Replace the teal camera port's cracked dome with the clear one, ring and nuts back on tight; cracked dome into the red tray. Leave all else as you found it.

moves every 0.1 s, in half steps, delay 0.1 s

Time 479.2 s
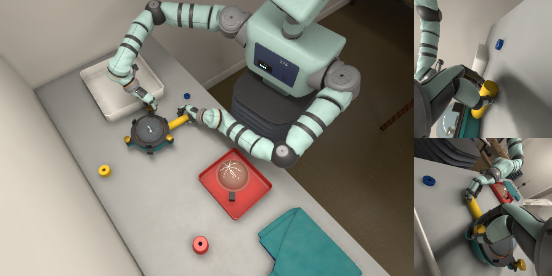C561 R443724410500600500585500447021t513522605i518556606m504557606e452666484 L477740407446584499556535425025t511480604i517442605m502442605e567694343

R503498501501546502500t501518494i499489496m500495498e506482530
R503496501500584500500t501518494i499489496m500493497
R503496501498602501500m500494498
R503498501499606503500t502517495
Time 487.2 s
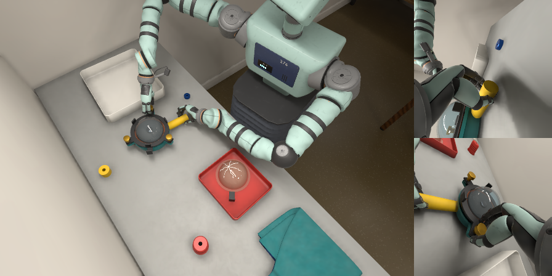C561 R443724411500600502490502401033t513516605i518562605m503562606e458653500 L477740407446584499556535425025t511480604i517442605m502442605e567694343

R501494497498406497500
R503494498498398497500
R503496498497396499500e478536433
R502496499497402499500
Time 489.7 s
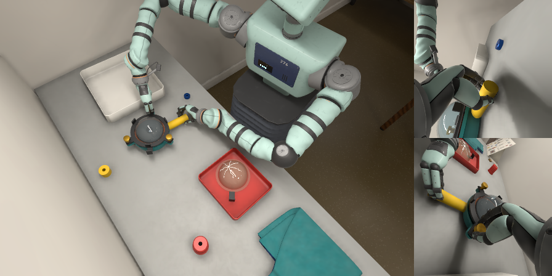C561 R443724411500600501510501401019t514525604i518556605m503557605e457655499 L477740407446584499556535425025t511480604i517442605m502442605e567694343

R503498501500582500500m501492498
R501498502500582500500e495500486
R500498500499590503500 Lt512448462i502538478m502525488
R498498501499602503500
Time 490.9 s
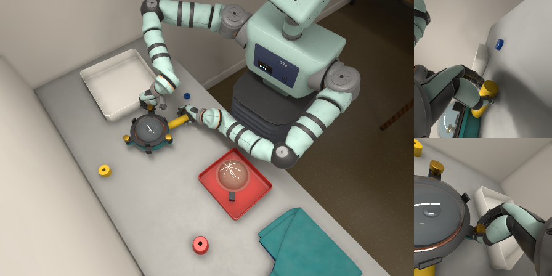C561 R443724410500600500403500523018t514524605i518554605m503555606e452656474 L477740407446584499556535425025t511480604i516442605m504441605e567694343

Rt499515496i499493498m500495498
R503496501500498500500t500506498i499497499m500498499
R503496501500492500500t500499500i500501500m500501500
R504498502500458500500t500499500i500501500m500501500
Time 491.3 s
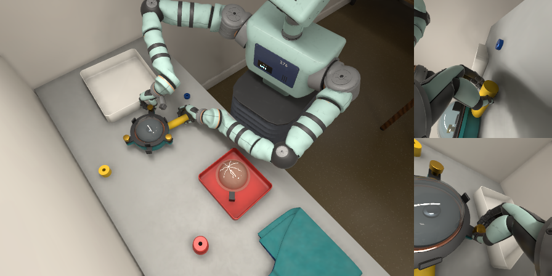C561 R443724410500600500403500523019t514523605i518554605m503556606e452656474 L477740407446584499556535425025t511480604i516442605m504441605e567694343

R504498502500420500500t500498500i500501500m500502500
R504496502500400500500t499498500i500502500m500502500
R506496501499394498500t499496500i500504500m500505500
R504496499497394499500t499495500i500506500m500505500e523480572
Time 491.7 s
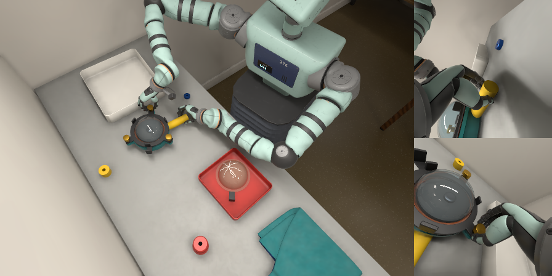C561 R443724411500600501403501475024t514521605i518557605m503557606e453657487 L477740407446584499556535425025t511480604i516442605m504441605e567694343

R504494499497394499500t499496500i499506500
R503494501497400499500i499503500
R501494502497410499500i499500500
R501494502497414499500i500499500
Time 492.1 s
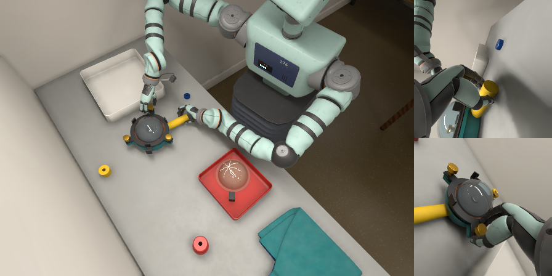C561 R443725411501600502455502411034t513517605i518563605m503562606e458653499 L477740407446584499556535425025t511480604i516442605m504441605e567694343

R500494500497416502500 Lt513448461m500524489
R499494498497416502500
R501494497497410499500
R503494498496404498500 Li501538478m496522491
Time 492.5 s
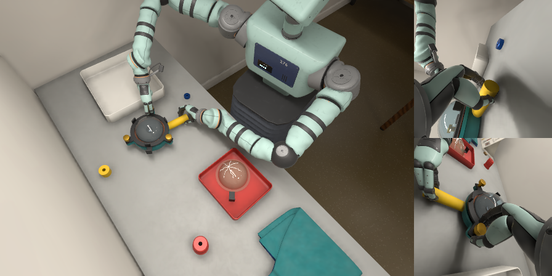C561 R443724411500600502517502402034t513516605i518562605m503562606e457654499 L477740407446584499556535425025t513480604i517442605m508442605e567694343

R504494499496432498500
R503494501497472499500
Lm501524489
hold
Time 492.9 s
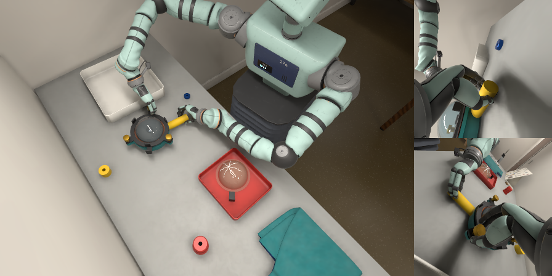C561 R443724411500600500554499416034t513516605i518562605m503562606e455659494 L477740407446584499556535425025t511480604i516442605m502441605e567694343

Rt500502500i500498500m500497500
Rt500506500i500494500m500494500 Lm505526487
R501496502501500502500
Rt500505500i500494500m500494500
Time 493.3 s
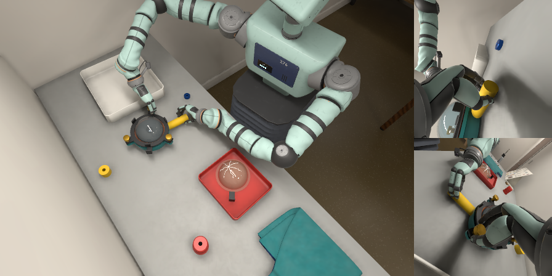C561 R443724411500600500554500416027t513519605i518559606m503559606e455659494 L477740407446584499556535424025t512480604i516442605m502442605e567693343

Rt500505500i500494500m500494500 Lm500523489
Rt500504500i500499500m500499500
Rt500502499i500497499m501498499
Rt500508498i499493498m501496498 Lm496521491
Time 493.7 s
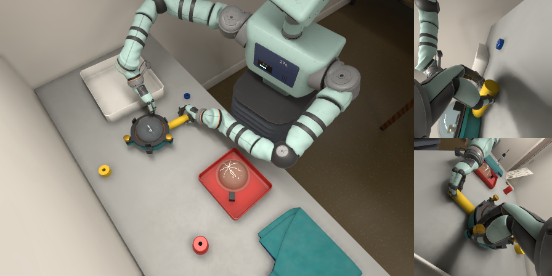C561 R443724411500600500554500416021t513523605i518556606m503556606e455659494 L477739407446584499556535425025t514480604i518442605m508442605e567694343

R503496501500502500500t501513495i499489496m501493497
R503496501500536500500t501516495i499487496m500492497
R503498501501578502500t501515495 Lm498523490
R501498502501592502500
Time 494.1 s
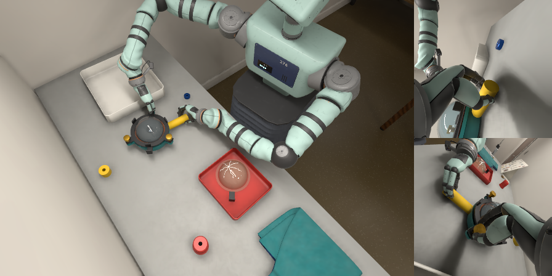C561 R443724411500600501545500410019t513524604i518555605m504555605e456658496 L477740407446584499556535425025t513480604i517442605m505442605e567694343

R501496502500586500500 Lm501524489
R503496501498582501500 Lm506525487
R503498501498582501500
R503498501500584500500 Lm502524488
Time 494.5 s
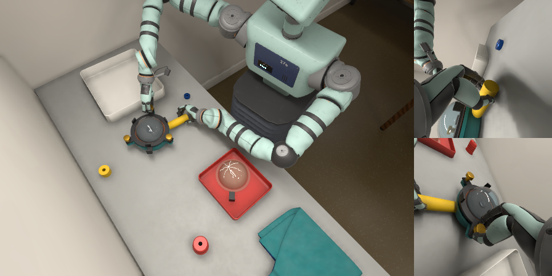C561 R443724411500600501473501404019t513524604i518555605m503555605e458653501 L477740407446584499556535425025t513480604i517442605m503442605e567693343

R502496499498592501500
R500496500499600503500
R500496500499604503500
R500496500499602503500
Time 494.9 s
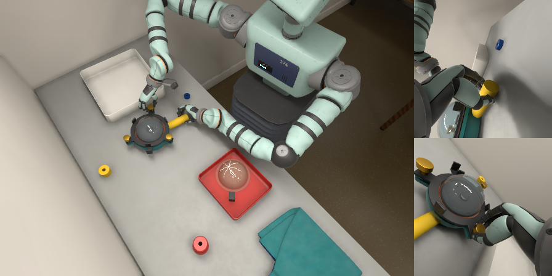C561 R443724411501600500416501445019t514524604i518555605m503555605e456655496 L477740407446584499556535425025t513480604i517442605m502442605e567694343

R502496499501568502500
R503496501501526502500
hold
hold
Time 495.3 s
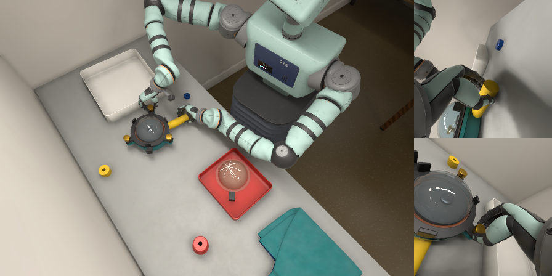C561 R443724411500600500402500483019t513523604i518554605m503554605e453658486 L477740407446584499556535425025t513480604i517442605m502442605e567694343

R503496501501496502500t501513496i499491497m500496498
R503496501500486500500t500506499i500496499m500498499
R504496502500452500500t500499500i500501500m500501500
R506496501500414500500i500501500
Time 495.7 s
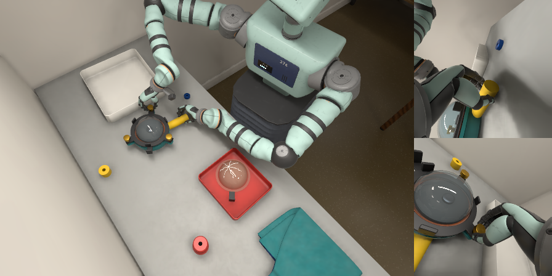C561 R443724410500600500404500473020t514523604i518555605m503555605e453658487 L477740407446584499556535425025t513480604i517442605m502442605e567694343

R506498501500398500500t499498500i500501500m500502500
R504498502500396500500t499498500i500501500m500502500
R504496502499402498500t500495500i500504500m500505500
R503494501499410498500t500496500i500505499m501506499
